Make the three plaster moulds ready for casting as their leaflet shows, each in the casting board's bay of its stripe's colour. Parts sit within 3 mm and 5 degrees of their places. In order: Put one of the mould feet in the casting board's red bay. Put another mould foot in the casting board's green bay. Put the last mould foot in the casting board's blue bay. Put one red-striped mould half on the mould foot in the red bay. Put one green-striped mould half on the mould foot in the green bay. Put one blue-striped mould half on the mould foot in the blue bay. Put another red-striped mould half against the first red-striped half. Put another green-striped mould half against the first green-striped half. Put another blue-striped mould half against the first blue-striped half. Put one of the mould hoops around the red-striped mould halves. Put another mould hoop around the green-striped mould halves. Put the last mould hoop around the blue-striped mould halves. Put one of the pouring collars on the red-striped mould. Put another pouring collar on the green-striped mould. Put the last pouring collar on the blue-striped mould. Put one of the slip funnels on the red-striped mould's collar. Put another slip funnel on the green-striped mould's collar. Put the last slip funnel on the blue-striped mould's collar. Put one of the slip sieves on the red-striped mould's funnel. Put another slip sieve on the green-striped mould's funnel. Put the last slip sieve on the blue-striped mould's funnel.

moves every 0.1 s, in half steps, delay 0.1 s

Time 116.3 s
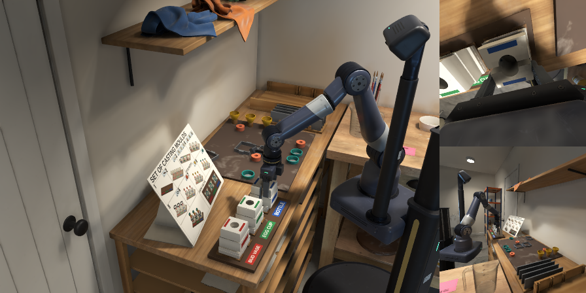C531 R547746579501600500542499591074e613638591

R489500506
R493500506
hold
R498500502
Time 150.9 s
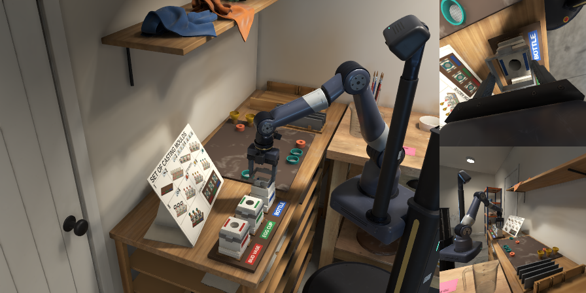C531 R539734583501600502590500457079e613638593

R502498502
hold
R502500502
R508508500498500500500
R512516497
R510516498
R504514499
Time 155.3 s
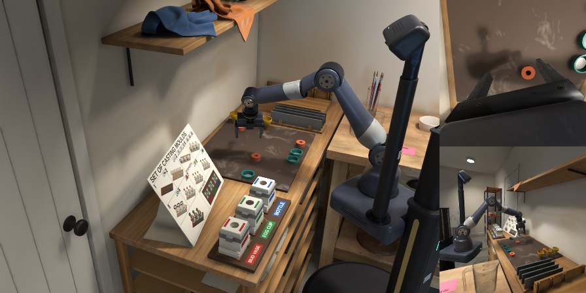C531 R532740681500595531600499504098e601652629

R487514630515480503500
R486516628513482503500
R486518626513484503500
R486518626511484504500
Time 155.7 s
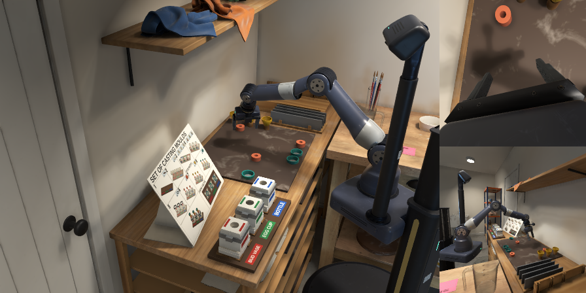C531 R529744709494592539598500517098e597663642

R487520621511484504500
R489522603509488502500
R489522584507492503500
R492522557505494503500
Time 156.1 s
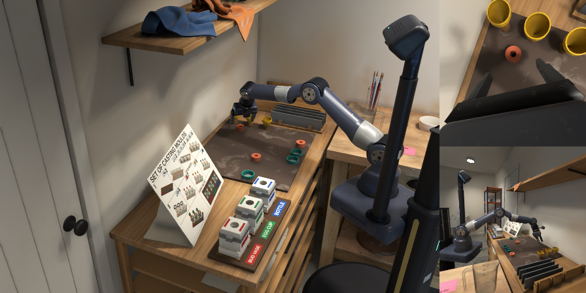C531 R526749735488589544596499528098e595680654

R497518535
R499510515
hold
hold
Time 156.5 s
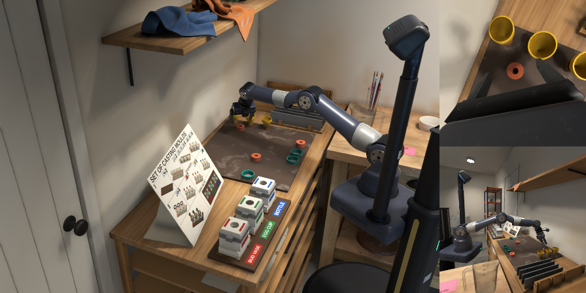C531 R525751739487589545596499529098e594686657

hold
R503518503500498502465
R503532503
R503548505
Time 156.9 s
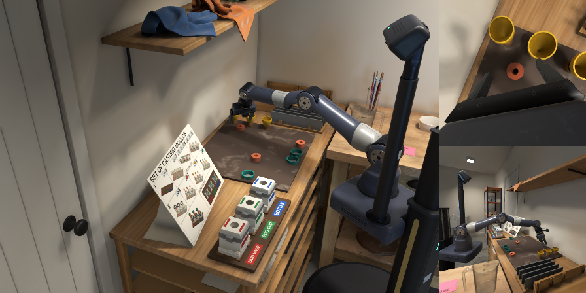C531 R525753739487588545596499529088e594687657

R501548504
R502528498
R502512498
R502502500
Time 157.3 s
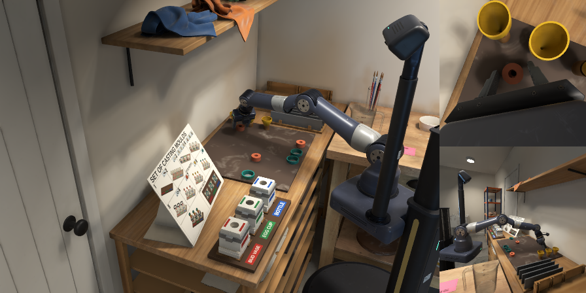C531 R525761740487588545596500529063e594690658

hold
hold
hold
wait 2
R503496497
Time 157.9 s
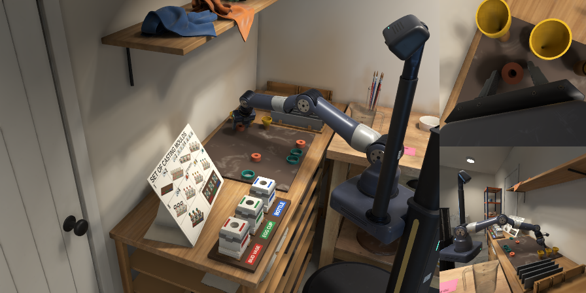C531 R525762740486588545596500529063e594690658

R503496495
hold
hold
hold
R502498500500500500460
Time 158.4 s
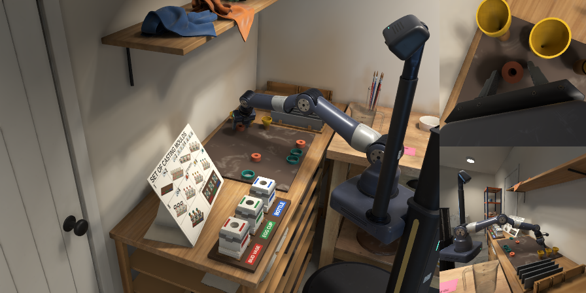C531 R525762740486588545596500529063e594689658

R502498500500500500460
R502498500500500500460
R504498499500500500460
R504498499500500500460
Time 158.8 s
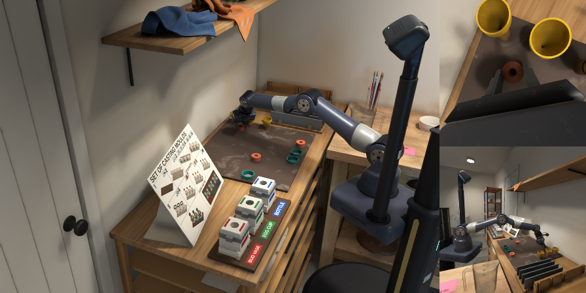C531 R525762740486588545596500529042e594689658

R502498500500500500490
R502498500500500500490
R502498500500500500490
hold
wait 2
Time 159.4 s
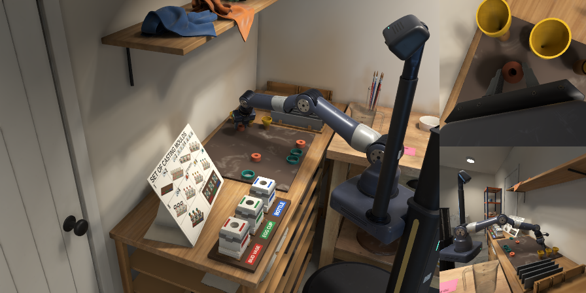C531 R525762740487588545596500529041e593689658

hold
R501484487
R502470469
R499462439500496500500
R495462411500494500500
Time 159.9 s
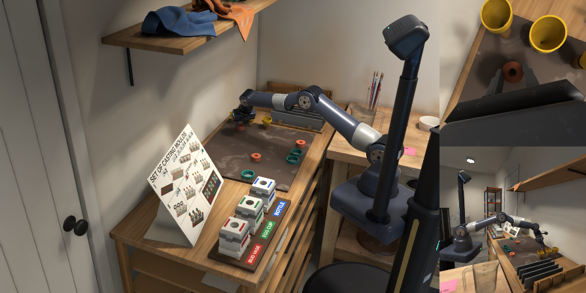C531 R525757733486588545595500530041e594680654

R495464389500494500500
R494468378498492500500
R496474376498492500500
R496476374498492500500
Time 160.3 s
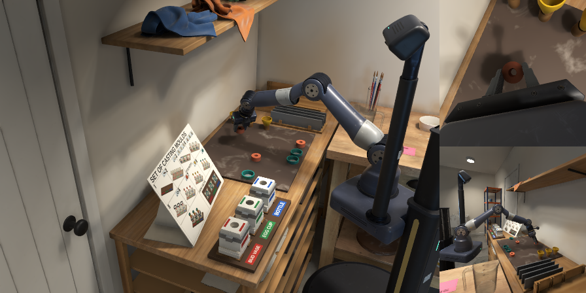C531 R523750708483588544593500536041e597663640

R493480373500490500500
R494480375500490500500
R496482374498490498500
R496482374498490500500
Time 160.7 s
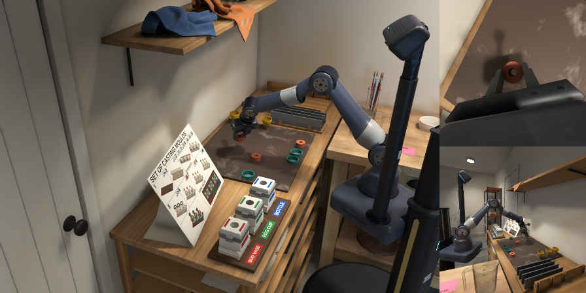C531 R521746677480588542590500543041e599652626

R495482372500490500500
R495480372500488500500
R493480373498488500500
R495482372498488500500
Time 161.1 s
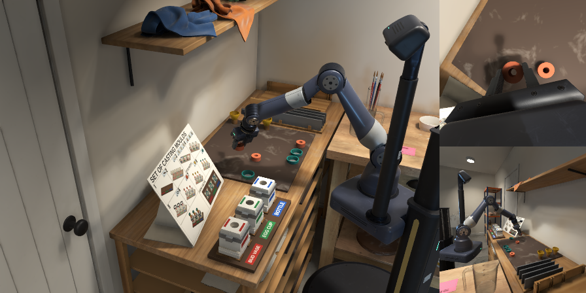C531 R520743653477588541587500550041e603646612

R496484374498488500500
R495482372498488500500
R493482373500488498500
R494482375500488498500
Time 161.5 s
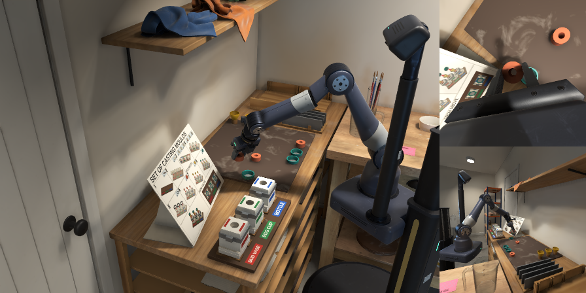C531 R518739625473588539582500557041e605643600

R494484375498490500500
R495482372498490500500
R495482372500488500500
R496484374500488500500
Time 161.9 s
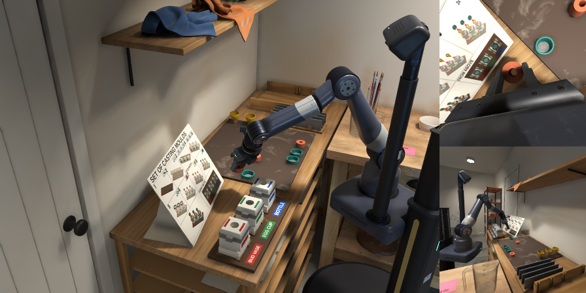C531 R516736598471588536577499564041e606643590

R494484375498488500500
R494482375498488500500
R496482374500490500500
R496484374500490500500
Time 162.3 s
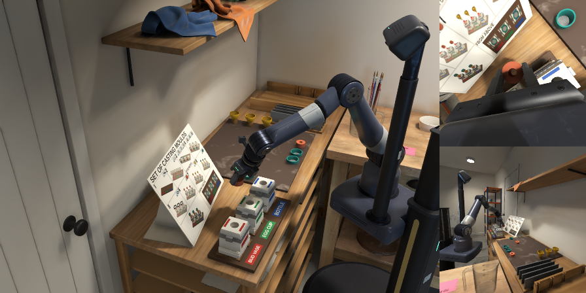C531 R514732570468588534571499570041e605646578

R496484374498490500500
R496486374498492500500
R496490376498492500500
R495492380500492500500
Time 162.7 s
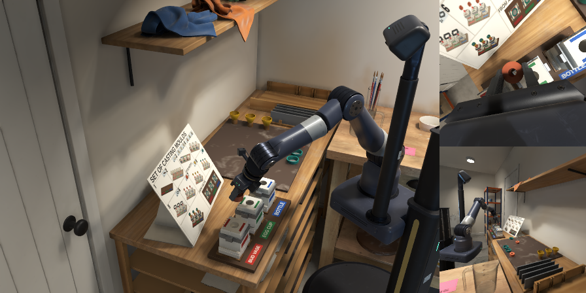C531 R513730543466589531567500574041e603653566

R496496396500494502500
R496502415500494502500
R498506441498496500500
R499510465
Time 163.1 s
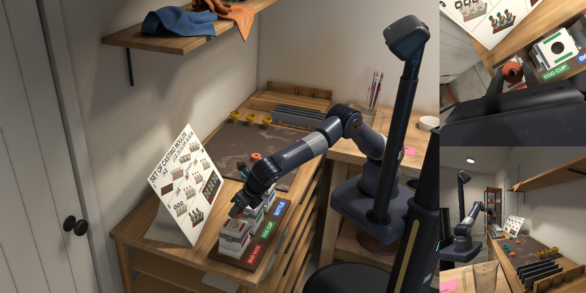C531 R511730523464589530564500577041e600663555

R501508485
hold
hold
hold
hold
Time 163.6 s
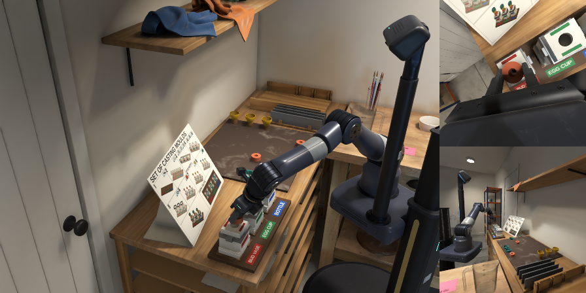C531 R511731521464589529564500577041e599665554

hold
R501500504
R501500506
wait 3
R495506505502500502500
